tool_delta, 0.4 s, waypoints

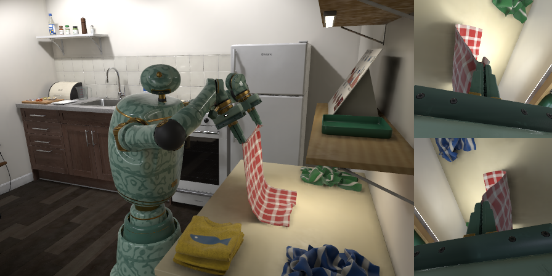R 121 307 1053, 47 87 -18, -81 50 30, 2. L 225 305 1314, 48 86 -18, 80 -51 -31, 2. Base. Camera 1392, -1 27 96, 100 2 0

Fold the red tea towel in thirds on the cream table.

R500570516486500500499 L500429515515500500498 B500500500
